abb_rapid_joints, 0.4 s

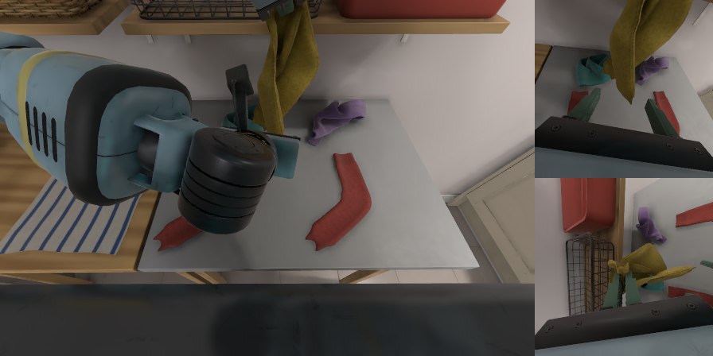R joints 149 9 -89 95 74 -105 -20, 534 -21 376, 70 -25 -67, -71 -26 -65, 7. L joints 129 18 -97 133 -138 93 -76, 456 -5 199, 80 -19 -57, -23 -97 1, 78. Torso joints 395. Base. Head 0 56. Camera 190 0 467, 56 0 -83, 0 -100 0
T_ROB_R: MoveAbsJ [149.4,8.7,-88.5,95.0,74.2,-105.1,-19.8], vmax, fine, tool0;
T_ROB_R: g_MoveTo 7.3;
T_ROB_L: MoveAbsJ [128.8,17.6,-96.5,132.9,-138.5,93.3,-75.8], vmax, fine, tool0;
T_ROB_L: g_MoveTo 78.0;
Set_torso [394.9];
Set_base [0.0,0.0,0.0];
Set_head [-0.1,55.9];

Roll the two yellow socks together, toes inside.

T_ROB_L: MoveAbsJ [127.0,13.5,-98.2,126.4,-139.7,95.0,-73.6], vmax, fine, tool0;
T_ROB_L: g_MoveTo 69.0;
Set_base [-0.2,-0.3,0.0];
Set_head [-0.2,55.7];
